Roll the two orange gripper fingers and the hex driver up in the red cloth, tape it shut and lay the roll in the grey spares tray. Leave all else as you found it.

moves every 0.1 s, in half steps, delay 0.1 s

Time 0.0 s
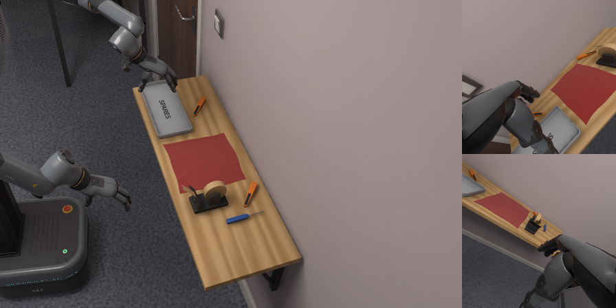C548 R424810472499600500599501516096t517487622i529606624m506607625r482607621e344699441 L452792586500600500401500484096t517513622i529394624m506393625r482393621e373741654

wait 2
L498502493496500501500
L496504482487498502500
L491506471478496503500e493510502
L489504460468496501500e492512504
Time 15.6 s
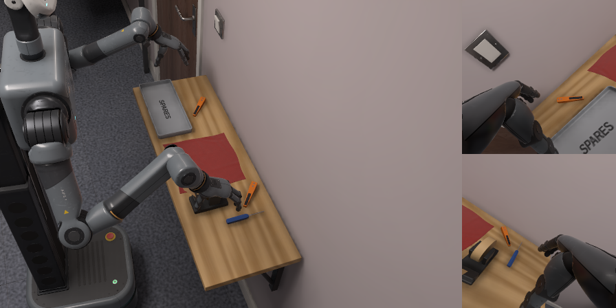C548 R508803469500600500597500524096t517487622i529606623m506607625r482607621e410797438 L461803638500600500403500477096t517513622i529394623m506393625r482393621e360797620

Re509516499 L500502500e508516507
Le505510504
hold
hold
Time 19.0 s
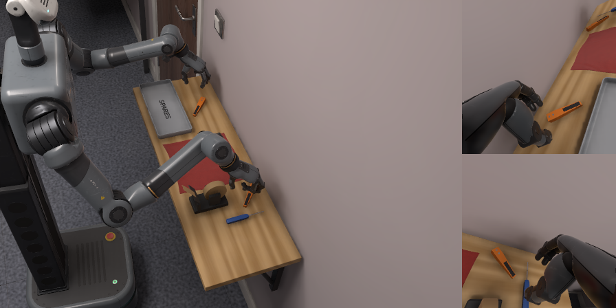C548 R533820499499600500600501491053t517510624i526579625m506579625r487540567e434800461 L487827635499600500402499519048t517486624i526421625m506421625r487460567e379798625

R514570584501532498500i500499500m500499500r500500499 L531552496501516498500t500500499m500501500
R511566570501528498500t500505500e523486547 L516534497500508500500t500494499i500503499m500503499r500500499
R512554549501518498500t500501500r500500501e525482526 Lt500499500i500501500m500501500r500500501
R511538523500510500500t500505500i500498500m500498500r500501500e515488516 Lt500499500i500499500m500499500r500500501
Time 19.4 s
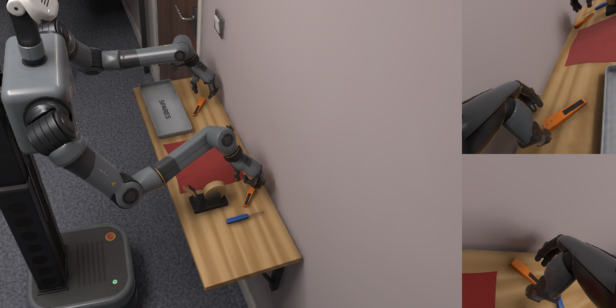C548 R537834517500600500595500469048t517513624i526577625m506577624r487540566e438799475 L494838634500600500405500532044t517484623i526424625m506424624r487460566e387796624

R503518510t500502500i500500499m500501500r500500501 L499500497501500498500
Rt500503500i500499500m500499500r500500499 Li500499500
Ri500501500m500501500r500500501 Lr500500499
L500498500
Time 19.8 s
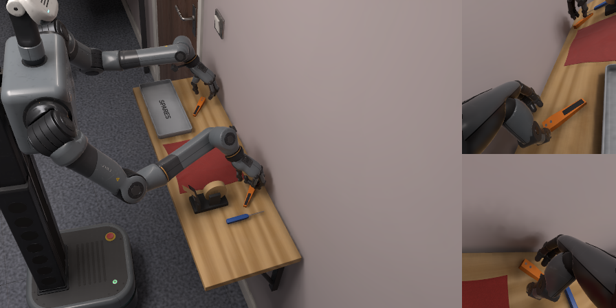C548 R538839520500600500594500465044t517516624i526576624m506577625r487540567e441797477 L495838634500600500405500532044t517483623i526423625m506423624r487460567e386796624

hold
L500500500
R504504499r500500499 L498504499
R506508502 L498510499
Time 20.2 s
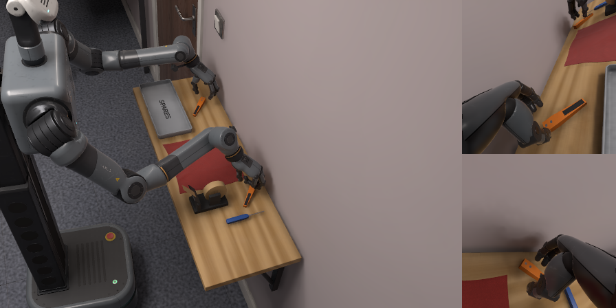C548 R538839520500600500594500465044t517517624i526577625m506577625r487540567e440797477 L495838634500600500405500532044t517483623i526423625m506423624r487460566e386796624

R506510502 L499512497
R506510502 L497512497
R506510502 L497510497
R506508502 L497510497
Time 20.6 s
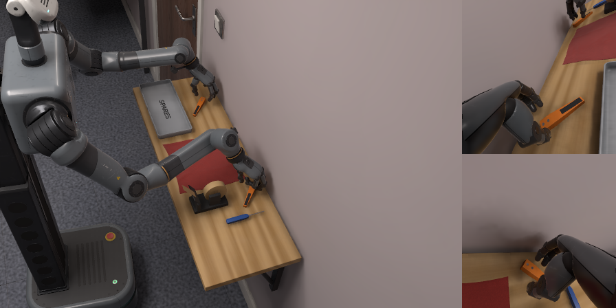C548 R539841521499600500594500465044t517517624i526577625m506577625r487540566e441796478 L494841634500600500405500532044t517483623i526423625m506423624r487460566e386797624

R506508502e506494496 L499510497
R506508502501498498500e506494494 L498510499
R504510499e504496495 L498510499
R503512499e503498497 L498512499
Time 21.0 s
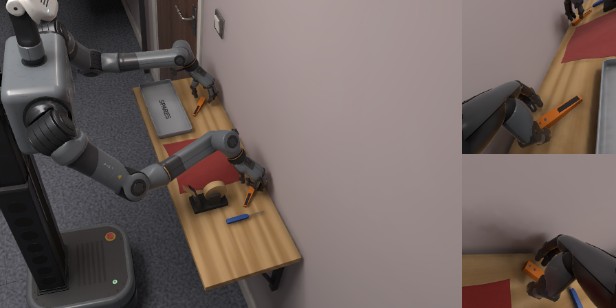C548 R541843521500600500594500466044t517517624i526577625m506577625r487540566e442795478 L494843633500600500405500532044t517483623i526423625m506423624r487460566e386797623

R500512500e503498497 L500512500
R500510500e503498497 L500512500
R500510500e503498499 L500510500
R502512501e502500501 L498510499
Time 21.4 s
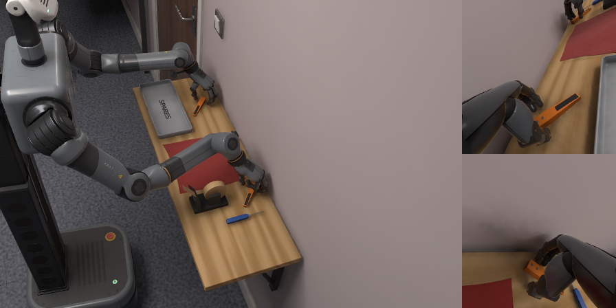C548 R541845521500600500594500466044t517517624i526577625m506577625r487540566e443795477 L494845633500600500405500532044t517483623i526423625m506423624r487460566e386798623

R502512501 L498510499
R500510500 L498512499
R500510500 L500512500
R500500500 L500500500
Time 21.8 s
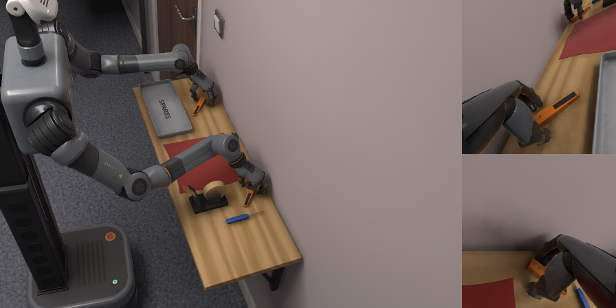C548 R541847521501600500594500466044t517517624i526577625m506577625r487540566e443795478 L494847633501600500405501532044t517483623i526423625m506423624r487460566e385798622

hold
hold
hold
hold
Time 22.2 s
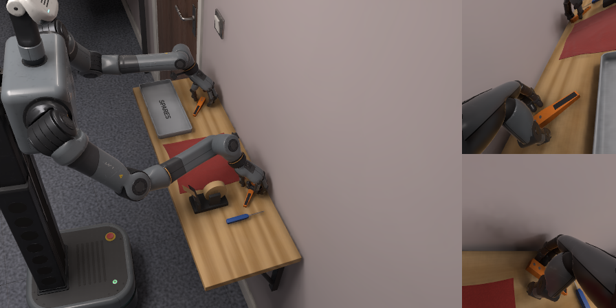C548 R541847521500600500594500466044t517517624i526577625m506577625r487540566e443795478 L494847633500600500405500532044t517483623i526423625m506423624r487460566e385798622

hold
Rt500503500i500497500m500497500 Lt500497500i500503500m500503500
Rt500509500i499491500m500491500 Lt500491500i499509500m500509500
Rt500512500i499488500m500488500 Lt500489500i499512500m500512500
Rt500512500i499488500m500488500 Lt500489500i499512500m500512500
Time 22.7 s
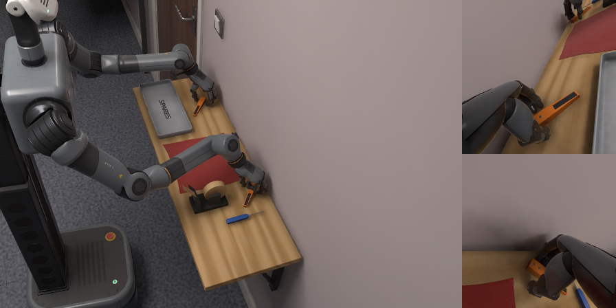C548 R541847521500600500594500466033t517521624i526571625m506571625r487540566e443795478 L494847633500600500405500532033t517478623i526428625m506429625r487460566e385798622

Rt500511500i499489500m500489500 Lt500490500i499512500m500512500
Rt500507500i499495500m500498500 Li499506500m500505500
Rt500502499i500499499m500499499 Lt500499499i500501499m500501499
Rt501507497i500497498m500497498r500500498 Lt501494498i500502498m500502498r500500499
Rt501511496i500495498m500494497r500500497 Lt501490497i500505498m500505498r500500497
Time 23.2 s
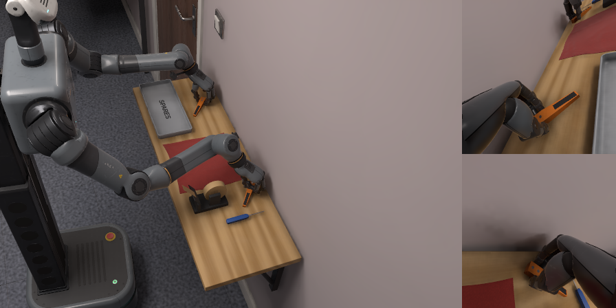C548 R541847521500600500594500466020t517528625i525563625m506564625r487540566e443795478 L494847633500600500405500532020t517473624i525437625m506437625r487460566e385798622

Rr500500497 Lt501489497m500505498
R497496503t501512497i499493498m500493498r500500497 L499496497500498500500t501488497i499507499m500506498r500500497
R486482514500494500500r500500497 L498478495500492500500r500500497
R475468529500488500500m500494498r500500497 L498460489500486500500i499507498r500500497
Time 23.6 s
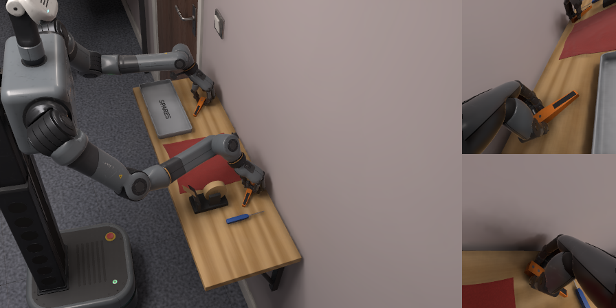C548 R541847521500600500594500466018t517528623i525563625m506563625r487541563e443795478 L493847633500600500405500532018t517472623i525437625m506437625r487460563e385798622

R454466549500480500500 L494456481500476500500r500500497
R437472567500472500500r500501497 L490462475500468500500
R429482572500470500500 L491470473500466500500r500499497
R430490577499470502500 L492476474500464500500
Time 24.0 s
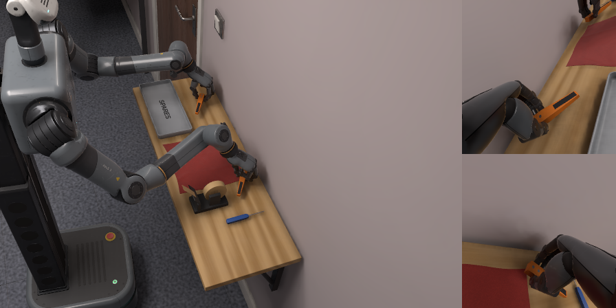C548 R532841531500600500598500480018t517528623i525563625m506563625r487541559e439798476 L492839630500600500401500516018t517472623i525437625m506437625r487460560e382801620

R430496577499468502500r500501498e485510499 L492482474500464500500
R430498577500468500500e500500487 L492486474500466500500r500499499
R428504574502470501500e499500491 L491488473502466501500
R430506575501470503500 L491490473502466501500
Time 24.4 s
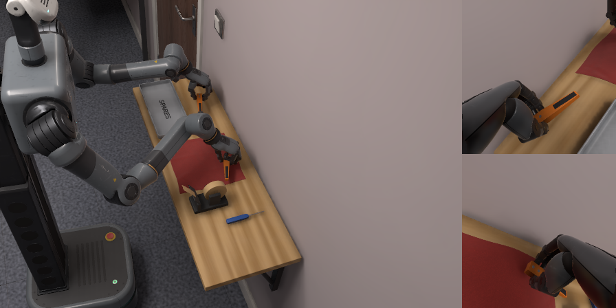C548 R516839548501600500600499503018t517528623i525563625m506563625r487542557e436800476 L491834624500600500401500489018t517472623i525437625m506437625r487458557e380805613

R430508575499468502500e494504511 L493492478500474500500
R434510572500470500500e508496503 L497496486500482500500
R450516556502478501500e510494502 L498498495500490500500
R465520536502486501500
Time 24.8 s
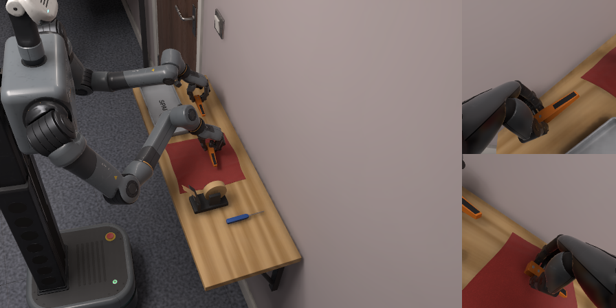C548 R501841563500600500597500525018t517528623i525563625m506563625r486542556e436800477 L489832620500600500405500469018t517472623i525437625m506437625r487458557e379807607

R483512517502492501500
hold
hold
hold
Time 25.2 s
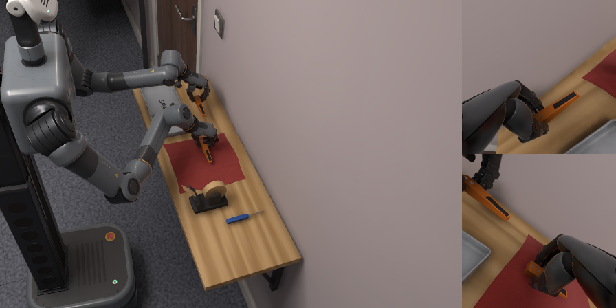C548 R497844568500600500595500532018t517528623i525563625m506563625r486542556e436800478 L489832620500600500405500468018t517472623i525437625m506437625r487458557e379808607

hold
R500502500 L500500500
R500508500
R498510499
R499510497
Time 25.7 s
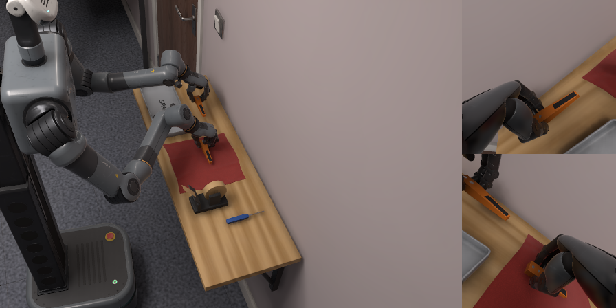C548 R497845568500600501595500532018t517528623i525563625m506563625r486542556e436800478 L489833620500600500405500468018t517472623i525437625m506437625r487458557e379808607

R499512497
R499512497
R500512500
R500512500
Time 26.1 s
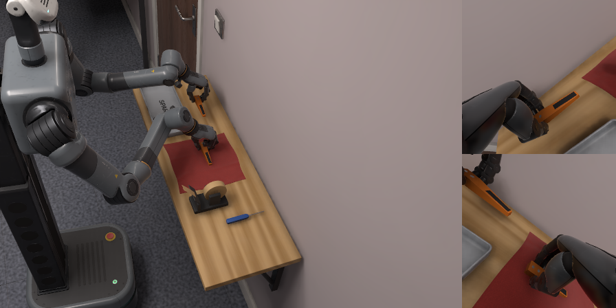C548 R497847568500600501595500532018t517528623i525563625m506563625r486542556e435801477 L489832620500600500405500468018t517472623i525437625m506437625r487458557e379808607

R500500500
hold
hold
hold
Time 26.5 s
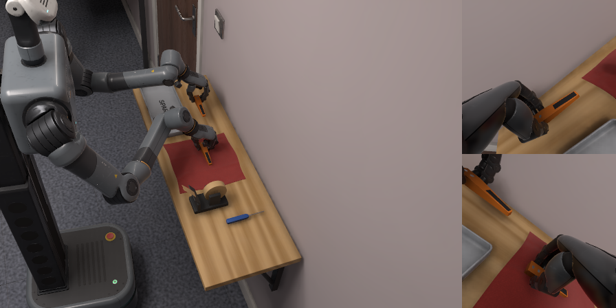C548 R497847568500600501595500532018t517528623i525562624m506562625r486542556e435801478 L489833620500600500405500468018t517472623i525437625m506437625r487458557e379808607

hold
hold
hold
hold
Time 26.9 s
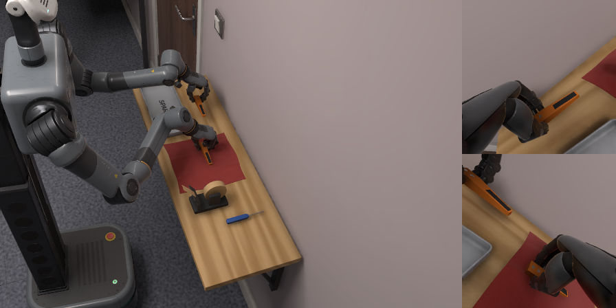C548 R497847568500600501595500532018t517528623i525562624m506562625r486542556e435801478 L489832620500600500405500468018t517472623i525437625m506437625r487458557e379808607

Rt501511497i500495499m500495498
Rt500503499i500502500m500502499r500499504
Rt500493500i501511500m500511500r500498508
Rt500489500i501514500m500514500r500499507
Rt500488500i501513500m500512500r500500506
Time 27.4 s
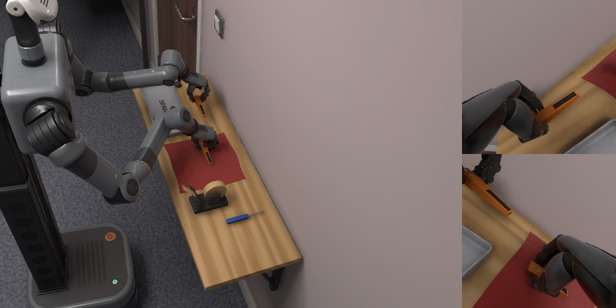C548 R497847568500600501595500532022t517527623i525566625m506566624r487541560e435801478 L489832620500600500405500468018t517472623i525437625m506437625r487458557e379808607

Ri501510500m500506500r500500504
Rt500497500
hold
Ri500499500
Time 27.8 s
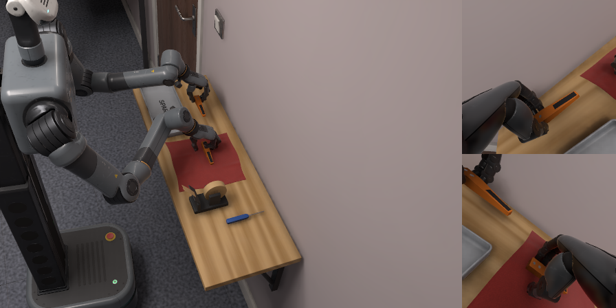C548 R497847568500600501595500532046t517516623i527580625m506577624r487541567e435801478 L489832620500600500405500468018t517472623i525437625m506437625r487458557e379808607

R500498500i500497500
R500494500t500501500i500500501
R500488500t500506500i500499500m500498500r500500499
R500478500t500501500i500498500m500499500
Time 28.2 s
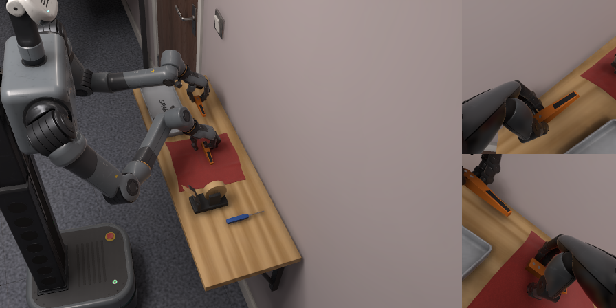C548 R497846568500600501595500532045t517517623i526579625m506577624r487541567e435801478 L489833620500600500405500468018t517472623i525437625m506437625r487458557e379808607

R500468500t500499500
R501462492500504500500i500499500m500501500
R506460477498512499500r500500501
R512458460500520500500 L498500487
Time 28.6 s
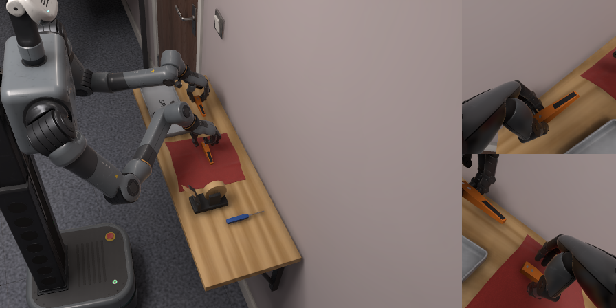C548 R497840567500600501595500530044t517517623i526577625m506577624r487541566e436801477 L489833620500600500405500468018t517472623i525437625m506437625r487458557e379808607

R518456445499530502500 L497502463
R522456434499536502500 L495504437
R523458430498536499500e502500484 L493504413
R523462430498536499500e504498484 L493506397
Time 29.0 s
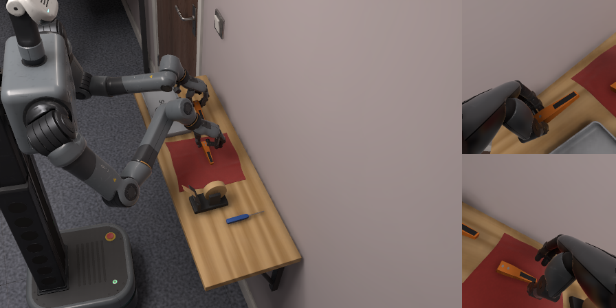C548 R501830555500600501600500508044t517517623i526577625m506577624r487541567e435801475 L488833610500600500405500468018t517472623i525437625m506437625r487458557e379809604

R523464430500536500500e502498488 L494508394e498506471
R522468429499538502500 L494510394e502502488
R521470431497538501500 L493512395e505502485
R522472434498536499500 L493514397e512500491
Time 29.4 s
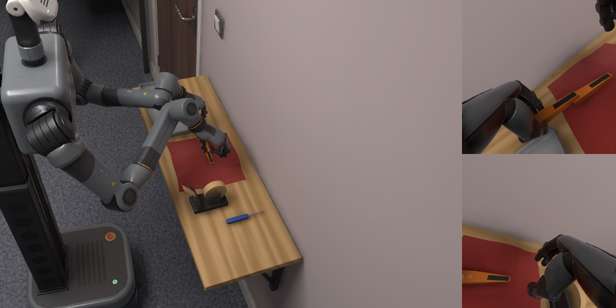C548 R506823539500600501598501480044t517517623i526577625m506577624r487541567e435801471 L487835587500600500405500468018t517472623i525437625m506437625r487458557e378810598

R523474432498536499500 L493516397e514500490
R523478430498536499500 L493518408e518498498
R523480432498536499500 L494520428e517496500
R523484432499538502500 L496518458e509498499
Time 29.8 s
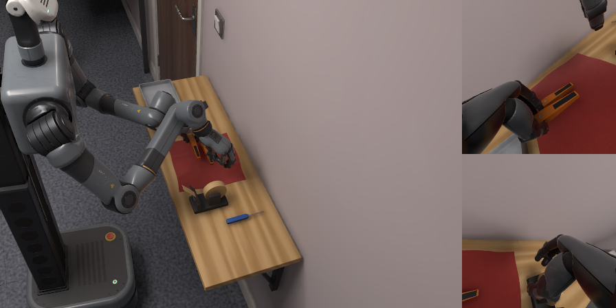C548 R511818525500600500589500455044t517517623i526577625m506577624r487541567e435801470 L485838567500600500405500468018t517472623i525437625m506437625r487458557e381810596

R522486434499538502500 L498512482
R522490434498536499500
R523496432498536499500
R523504432500536500500
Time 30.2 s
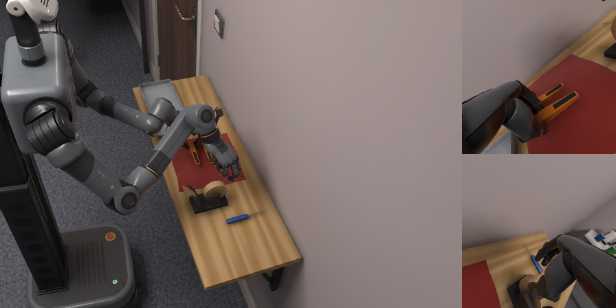C548 R516815510500600500574500432044t517517623i526577625m506577624r487541567e437800469 L485841563500600500405500468018t517472623i525437625m506437625r487458557e383810595

R523512432500536500500
R521522431498536499500
R521538431498536499500e503496491
R520558439498532499500e499500491
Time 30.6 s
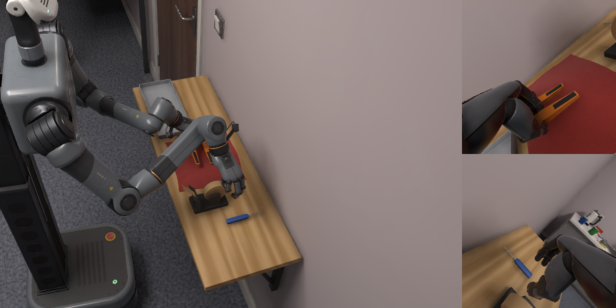C548 R521818495500600500553500415044t517517623i526577625m506577624r487541567e437799468 L485841563500600500405500468018t517472623i525437625m506437625r487458557e383810595

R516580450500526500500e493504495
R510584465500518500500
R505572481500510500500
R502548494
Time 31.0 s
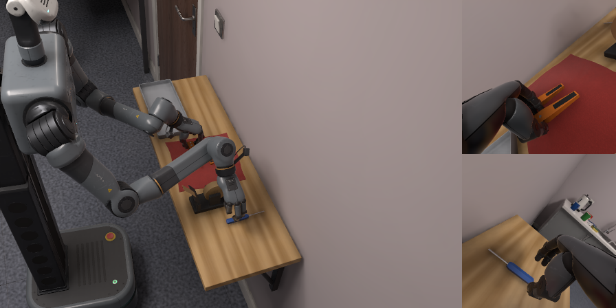C548 R524835485499600500537500407044t517517623i526577625m506577624r487541567e436800467 L485841563500600500405500468018t517472623i525437625m506437625r487458557e382810595

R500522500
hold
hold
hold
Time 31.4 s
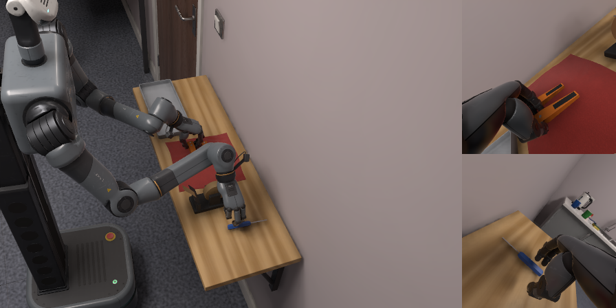C548 R524839485500600500537500407044t517517623i526577625m506577624r487541567e435800468 L485841563500600500405500468018t517472623i525437625m506437625r487458557e382810595

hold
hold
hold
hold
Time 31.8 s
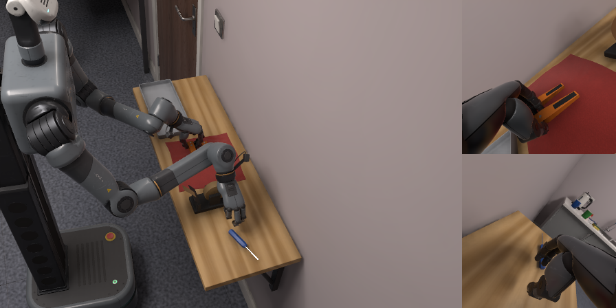C548 R524839485500600500537500407044t517517623i526577625m506577624r487541567e435800467 L485841563500600500405500468018t517472623i525437625m506437625r487458557e382810595

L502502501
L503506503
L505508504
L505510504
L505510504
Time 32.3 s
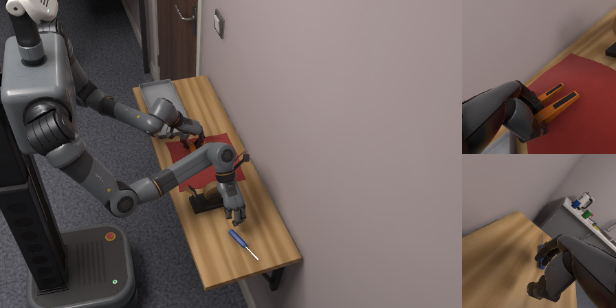C548 R524839485500600500537500407044t517517623i526577625m506577624r487541567e435800467 L486842564500600500405500468018t517472623i525437625m506437625r487458557e383810595

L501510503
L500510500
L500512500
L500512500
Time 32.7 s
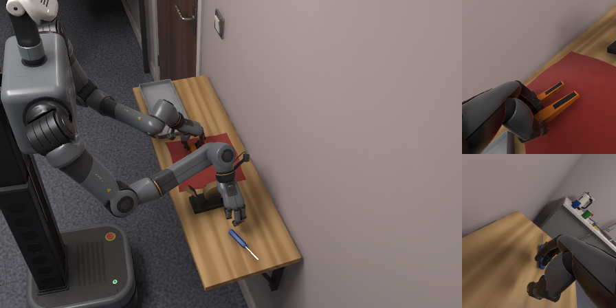C548 R524839485500600500537500407044t517517623i526577625m506577624r487541567e435800467 L486844564500600500405500468018t517472623i525437625m506437625r487458557e383810595

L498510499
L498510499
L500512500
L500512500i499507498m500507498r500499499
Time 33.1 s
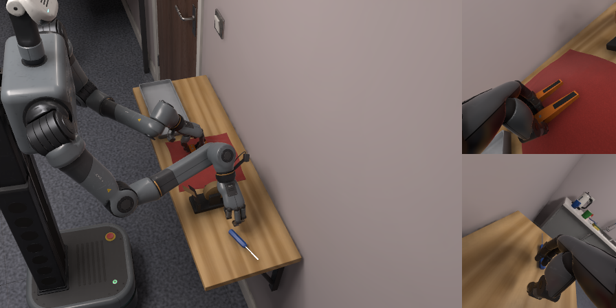C548 R524839485500600500537500407044t517517623i526577625m506577624r487541567e435800467 L486846564500600500405500468018t517472623i525437625m506437625r487458557e382810595

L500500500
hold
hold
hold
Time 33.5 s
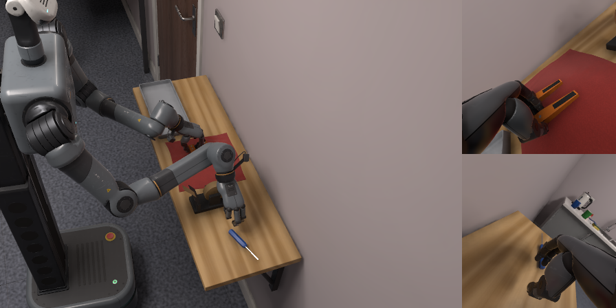C548 R524839485500600500537500407044t517517623i526577625m506577624r487541567e435800467 L486846564500600500405500468018t517472623i525438625m506438625r486457556e382810595

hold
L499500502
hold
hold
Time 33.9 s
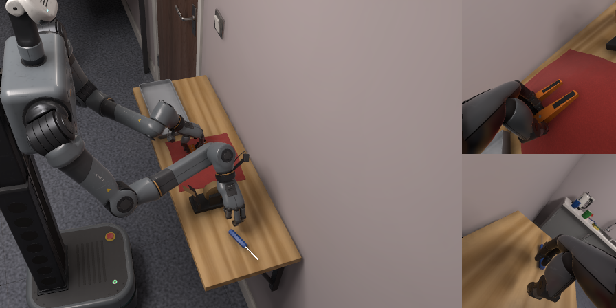C548 R524839485500600500537500407044t517517623i526577625m506577624r487541567e435800467 L486847564500600500405500468018t517472623i525438625m506438625r486457556e382810595

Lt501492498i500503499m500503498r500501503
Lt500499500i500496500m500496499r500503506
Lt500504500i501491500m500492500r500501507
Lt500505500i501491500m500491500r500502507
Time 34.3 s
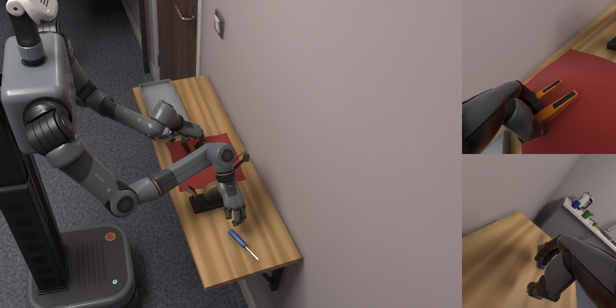C548 R524839485500600500537500407044t517517623i526577625m506577624r487541567e435800467 L486847564500600500405500468019t517473623i525437625m506437624r487458559e382810595

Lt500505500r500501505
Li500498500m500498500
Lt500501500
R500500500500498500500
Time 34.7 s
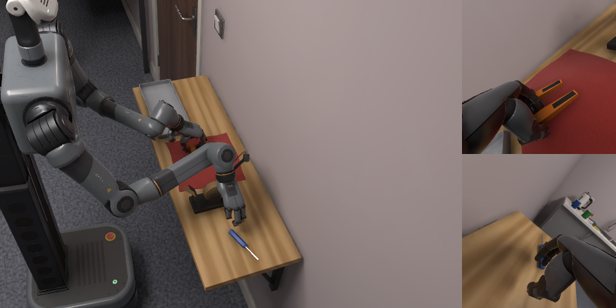C548 R524839485500600500537500407044t517517623i526577625m506577624r487541567e435800467 L486847564500600500405500468032t517477623i526429625m506428625r487460566e382810595

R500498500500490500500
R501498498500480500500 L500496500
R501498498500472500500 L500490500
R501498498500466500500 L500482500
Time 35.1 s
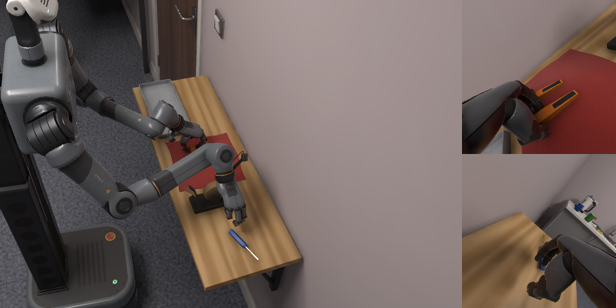C548 R524839485500600500543500410044t517517623i526577625m506577624r487541567e434801465 L486846564500600500405500468032t517478623i526429625m506429625r487460566e382810595

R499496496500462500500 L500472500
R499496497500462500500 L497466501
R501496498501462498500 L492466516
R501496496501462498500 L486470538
